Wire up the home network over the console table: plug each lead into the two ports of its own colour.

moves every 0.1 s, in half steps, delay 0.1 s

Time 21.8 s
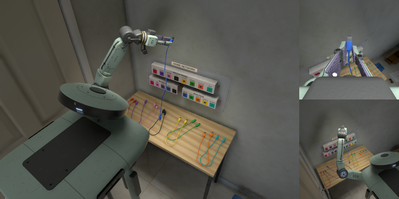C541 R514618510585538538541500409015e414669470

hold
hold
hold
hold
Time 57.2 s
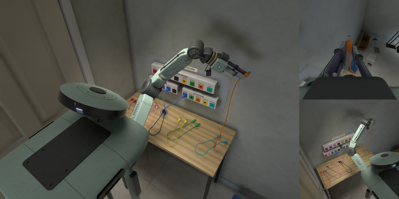C541 R595627444587544480478500403015e489670474

R503456500496500490500
R503480500497500494500
hold
hold
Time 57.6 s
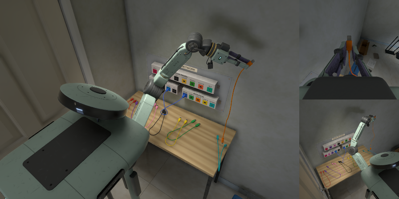C541 R595618444590538479478499403015e491670472

hold
hold
hold
hold
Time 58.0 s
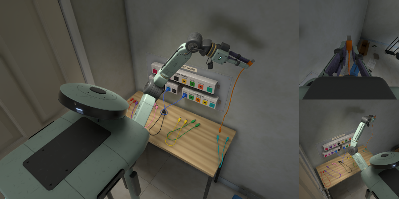C541 R595618444590538479478499403015e491670472

hold
hold
hold
hold
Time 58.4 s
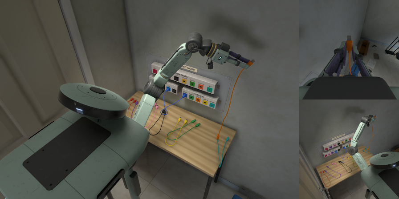C541 R595618444590538479478499403015e491670472

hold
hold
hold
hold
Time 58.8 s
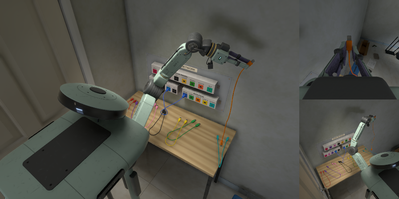C541 R595618444590538479478499403015e491670472

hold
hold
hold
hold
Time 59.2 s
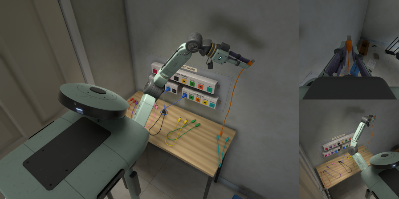C541 R595618444590538479478499403015e491670472

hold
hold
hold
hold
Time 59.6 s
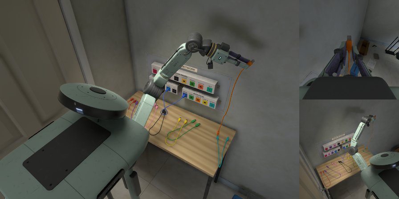C541 R595618444590538479478499403015e491670472

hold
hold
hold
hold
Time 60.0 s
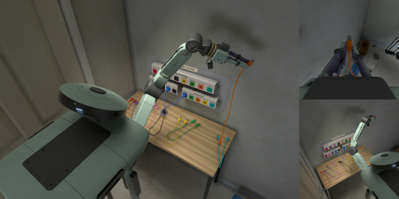C541 R595618444590538479478499403015e491670472

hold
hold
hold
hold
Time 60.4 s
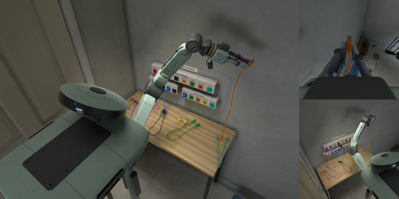C541 R595618444590538479478499403015e491670472

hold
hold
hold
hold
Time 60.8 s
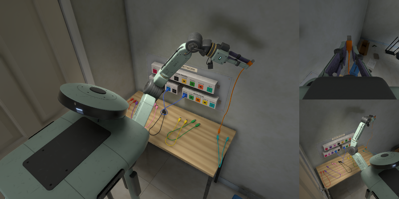C541 R595618444590538479478499403015e491670472

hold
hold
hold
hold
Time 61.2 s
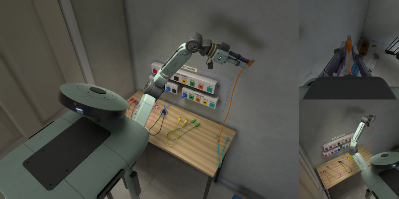C541 R595618444590538479478499403015e491670472

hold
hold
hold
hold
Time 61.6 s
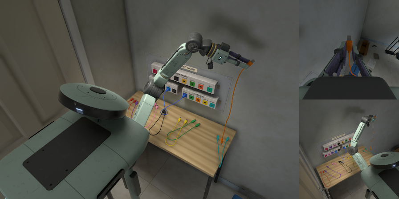C541 R595618444590538479478499403015e491670472

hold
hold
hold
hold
